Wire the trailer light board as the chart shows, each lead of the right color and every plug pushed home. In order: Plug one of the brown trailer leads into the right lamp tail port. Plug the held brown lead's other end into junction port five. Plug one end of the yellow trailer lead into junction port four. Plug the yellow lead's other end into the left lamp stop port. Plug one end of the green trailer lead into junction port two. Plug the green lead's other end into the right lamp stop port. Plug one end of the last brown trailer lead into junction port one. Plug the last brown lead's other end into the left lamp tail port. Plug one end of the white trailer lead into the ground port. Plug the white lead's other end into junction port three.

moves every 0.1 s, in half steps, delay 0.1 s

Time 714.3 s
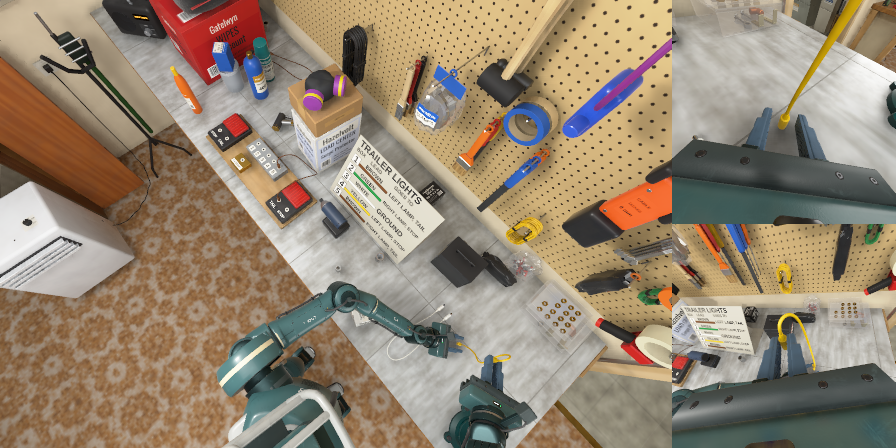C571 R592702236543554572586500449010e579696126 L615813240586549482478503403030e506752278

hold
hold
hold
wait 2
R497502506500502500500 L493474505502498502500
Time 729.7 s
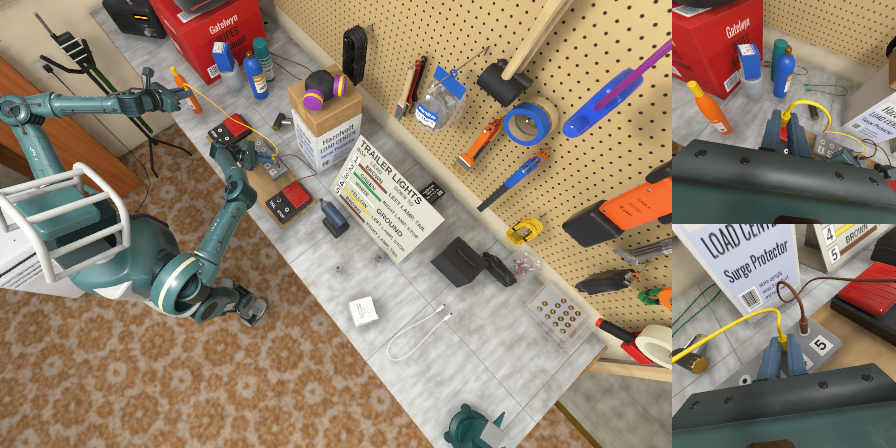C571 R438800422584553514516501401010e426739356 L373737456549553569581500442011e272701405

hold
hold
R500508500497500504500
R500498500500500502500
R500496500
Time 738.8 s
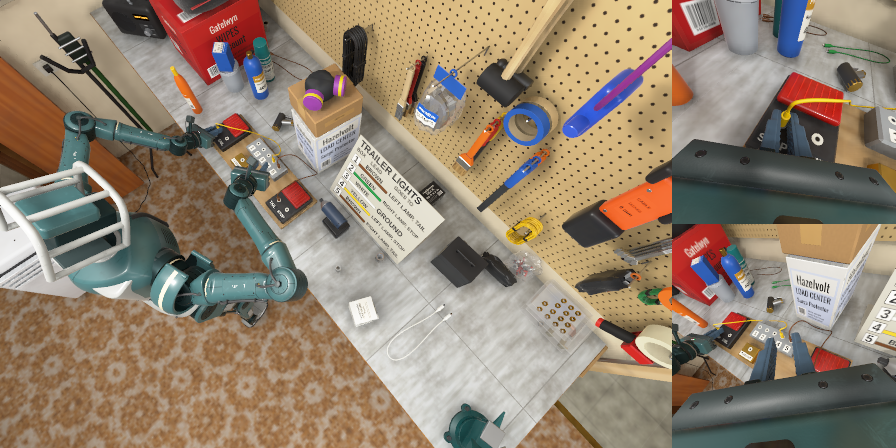C571 R440748388517558580598500479022e471709280 L378803463549551571582500443011e286737417

hold
hold
L500496500502500500514
L500496500502500500511
hold
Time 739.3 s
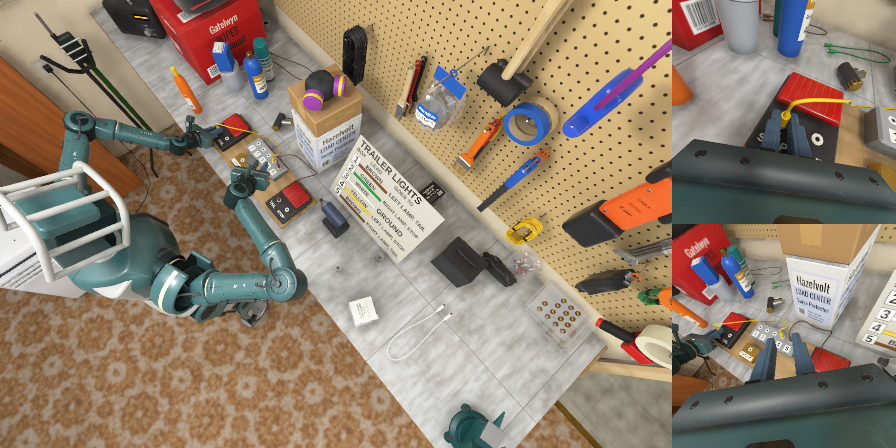C571 R440748388517558580598500479022e471709280 L378803463549551571582501443011e286737417

hold
L498500498
L488482484
L475462468498502500500
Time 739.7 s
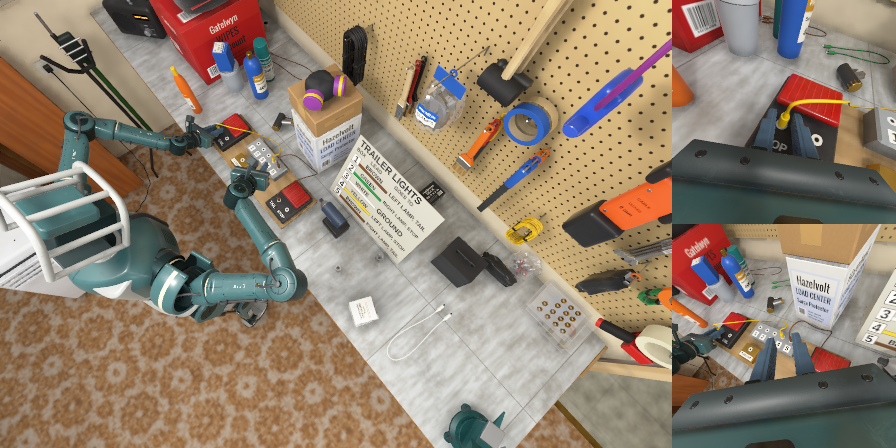C571 R440748388517558580598500480022e471709280 L378802462549551571582501443022e286737417

L460446449498504500500
L452434435498506500500
L468420434496512501500
L490408440493518505500e452438474
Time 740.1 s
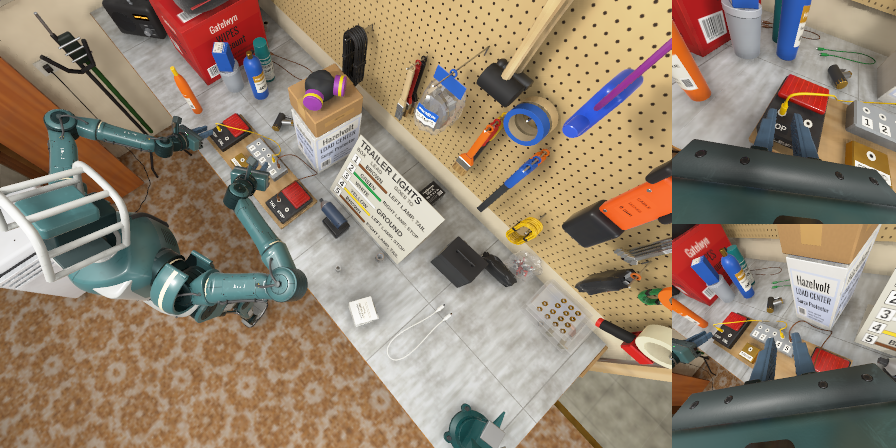C571 R440748388517558580598500480022e471709280 L370790452551551569580500440022e273731414

L501400443493520507500
L503402446493518505500
L498414451495514505500
L494430461497512504500
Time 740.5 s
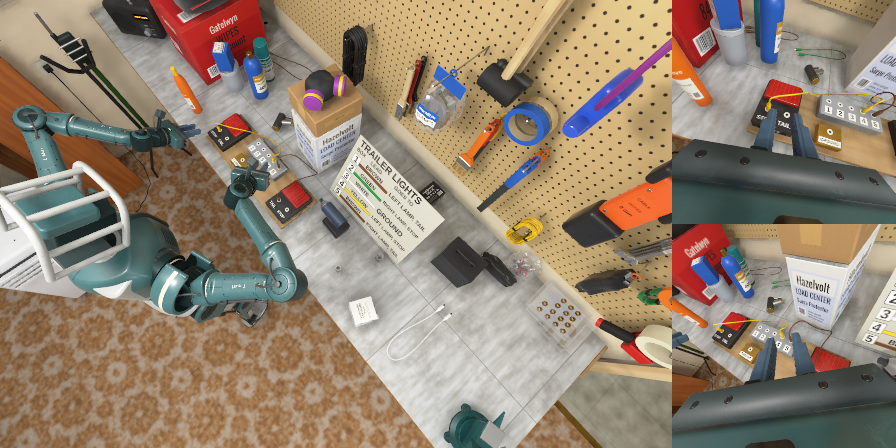C571 R440748388517558580598500480022e471709280 L369769439558555559571500430022e264718408

L495450471498508502500
L497466481498506502500
L498484489
hold
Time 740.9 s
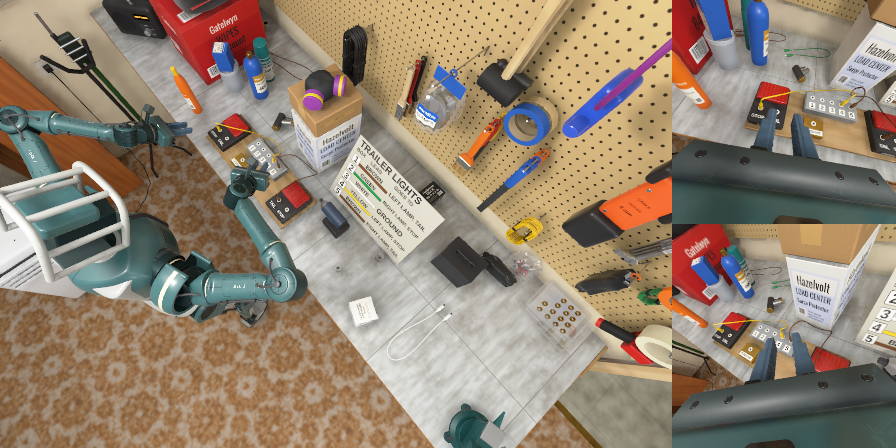C571 R440748388517558580598500480022e471709280 L367758432561557555567500426022e260713404

L500500500
hold
hold
B501501496
B502503488
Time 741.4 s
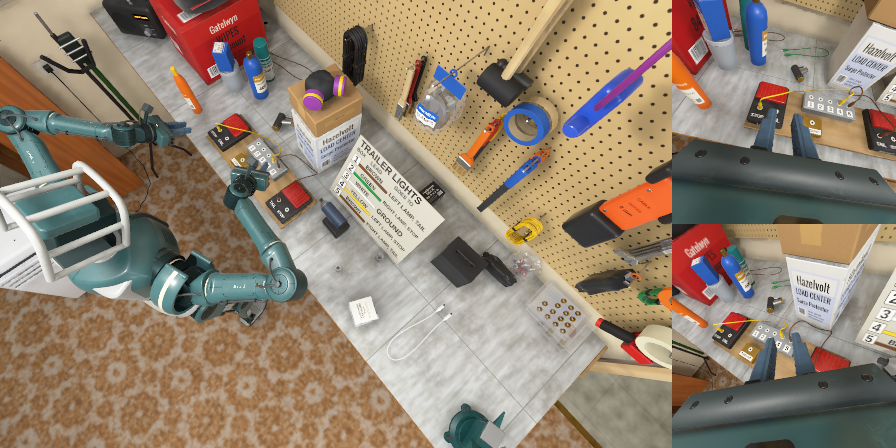C571 R440748388517558580598500479022e471709280 L367757432561558554566500425022e259713404

B504506479
B505508471
B507509464
B508511456
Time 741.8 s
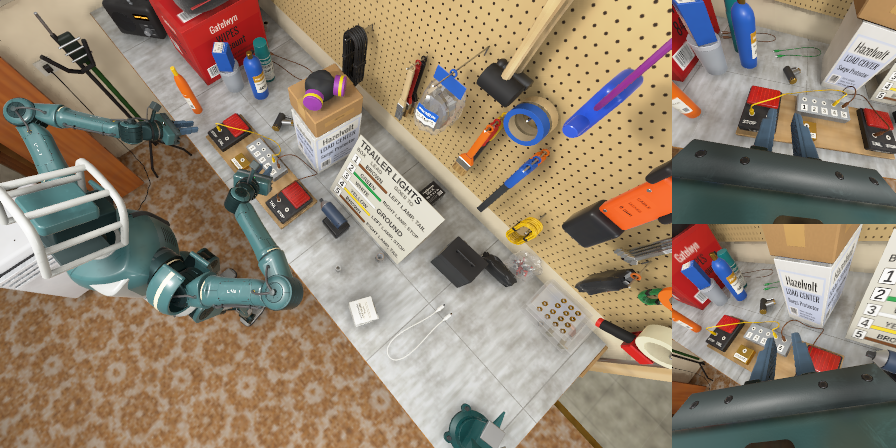C571 R444748383522558578596500473022e468709275 L375757432565558549561500420022e264713411

B509513449
B511515442
B512516437
B513518432
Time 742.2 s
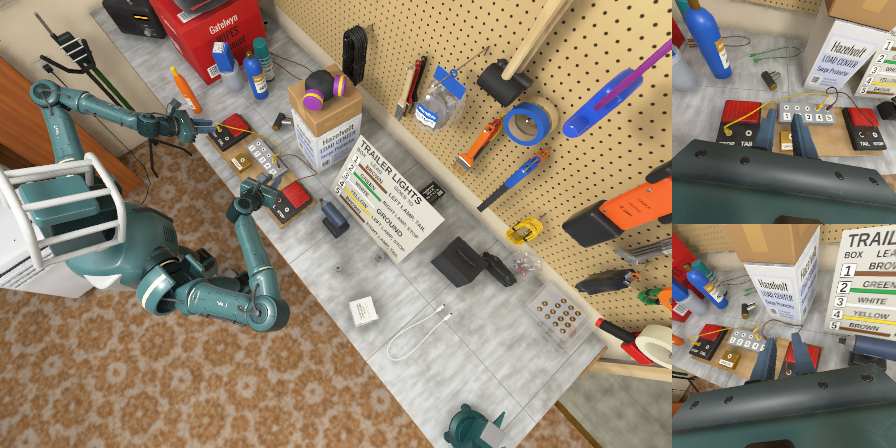C571 R454748372535558574590500457022e460709263 L393757432572558538547500412022e279713428

B513519428
B514519424
L500500500 B515519421
B516520419
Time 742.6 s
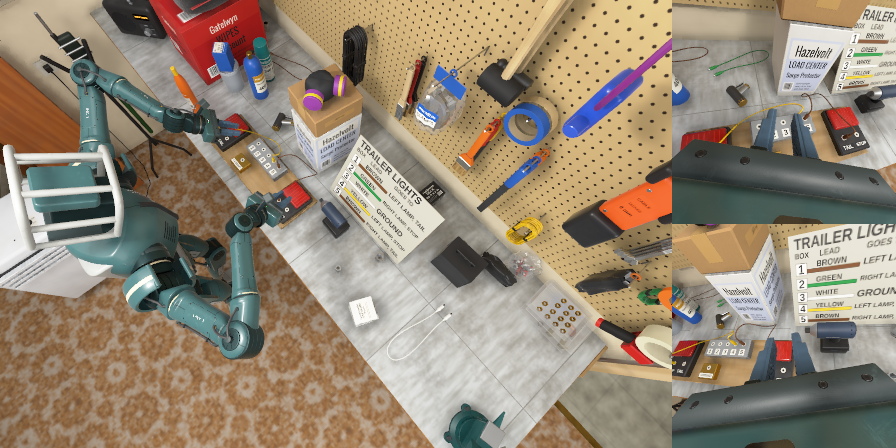C571 R463748355550558564579500438022e445709247 L417757427579558521526500403022e305713448

B516521418
B516521419
B515520420
B515520421
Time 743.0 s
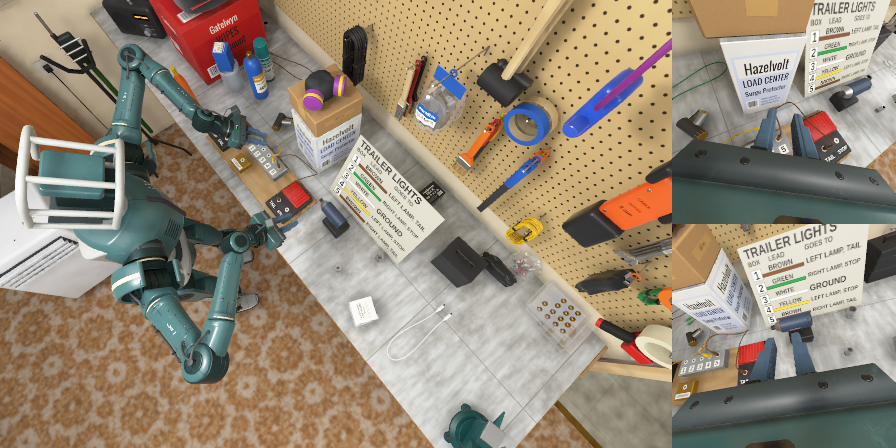C571 R469748334565558550561500421022e425709234 L443757415582558501501500400022e338713463

B515520424
B514519427
B513517432
B512516437
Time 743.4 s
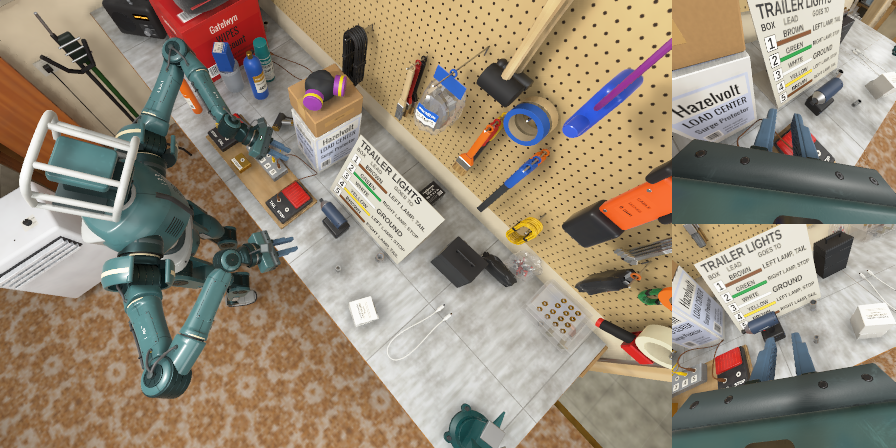C571 R470748314574558533541500409022e403709227 L462757399580558482478500402022e373713470

B511515442
B509513448
B508511456
B507510463
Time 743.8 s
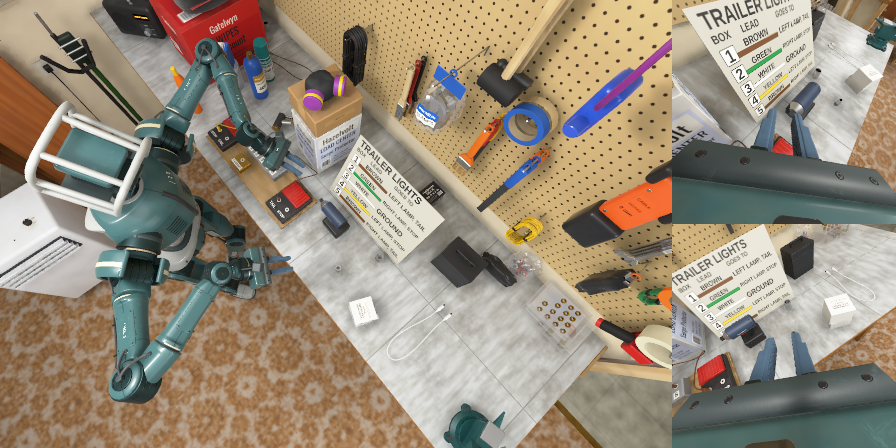C571 R467748300579558520525500403022e386709224 L474757384575558469462500408022e399713469

B505508471
B504505479
B502503487
hold
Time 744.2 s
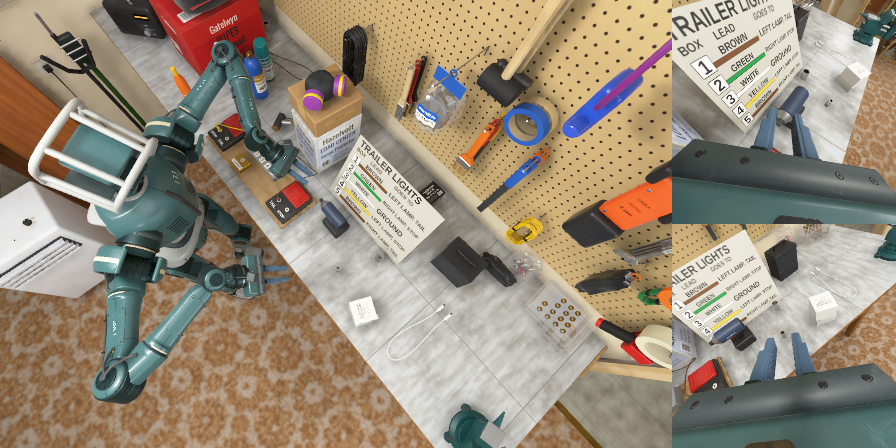C571 R465748293580558514517500401022e377709225 L479757377573558463455500411022e413713467

hold
hold
hold
hold
R500500500500500500518 L503482494498504489508
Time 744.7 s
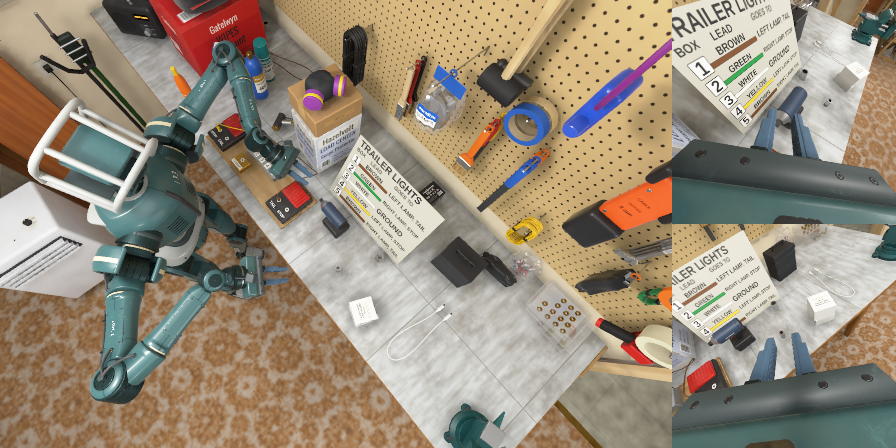C571 R465748292580558514517500401022e376709225 L479757376573558463454500411022e414713467

R500498500 L506462487494510475500
R500496498 L509442479492516462500
R500496498 L510426473489522454500
R500498498 L510414473488524449500
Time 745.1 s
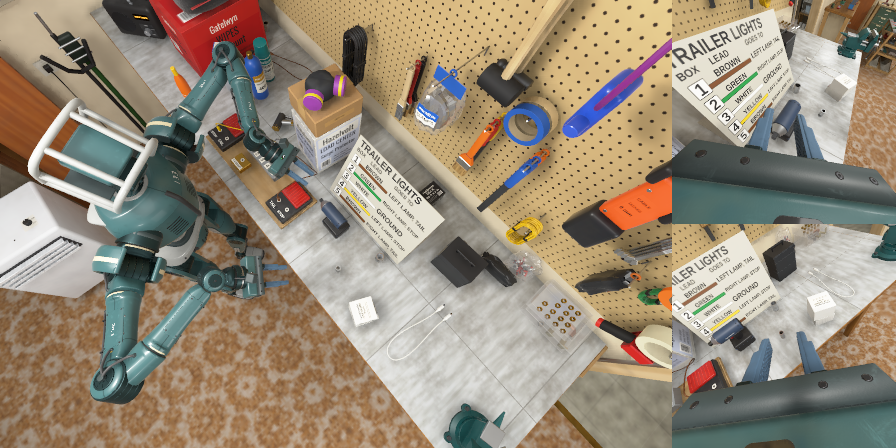C571 R465748292580558513517500401040e376709225 L480749374578544456449505414030e413715468

R500498498 L510406475486524449500
R500496498500500498500 L509400479486524449500
L511394484486524449500
R498498498 L511384492486524451500
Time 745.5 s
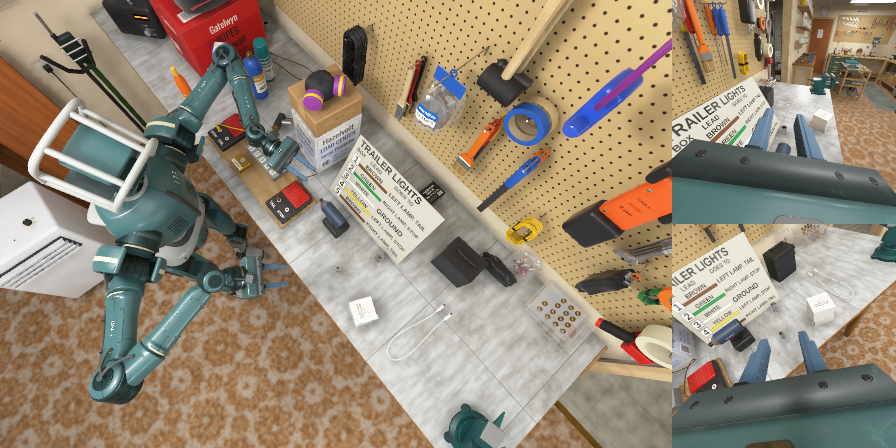C571 R465747292581557514516500401040e375709224 L482729368579508439439519423030e411721471

R501498496500498500500 L510378502485526453500
L509380518488524460500
R500500498 L513384534491520468500
R498498498 L513394557493516481500
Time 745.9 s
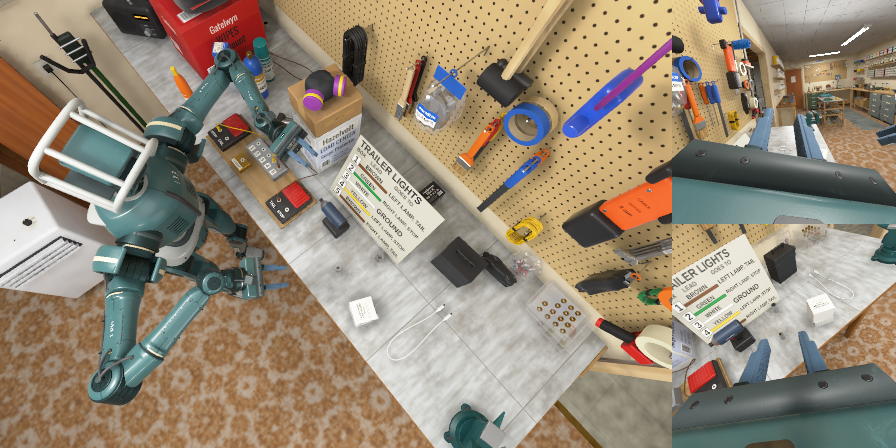C571 R465746291581557514517500402040e374710224 L485704369564477426435534433030e410727473

L514412577497512493500
R500500498 L513430593501506504500e471502518
R500500498 L511450605504502515500
L510474615508498524500
